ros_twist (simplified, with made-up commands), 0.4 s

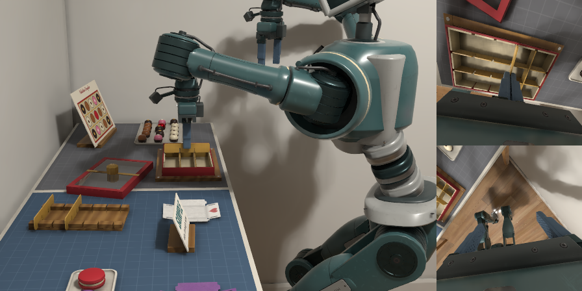R 352 -222 249, 0 0 -100, 0 -100 0, 110. L 454 97 56, -1 0 -100, 54 -84 0, 1. Base. Camera -235 1248 467, 44 -85 -30, -89 -46 2

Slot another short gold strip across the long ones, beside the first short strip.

right_twist: {linear: {x: 0.000, y: 0.000, z: 0.000}, angular: {x: 0.00, y: 0.00, z: 0.00}}
right_gripper: {position: 0.110}
left_twist: {linear: {x: 0.001, y: 0.000, z: -0.038}, angular: {x: 0.00, y: 0.00, z: 0.00}}
left_gripper: {position: 0.000}
cmd_vel: {linear: {x: 0.000, y: 0.000}, angular: {z: 0.000}}
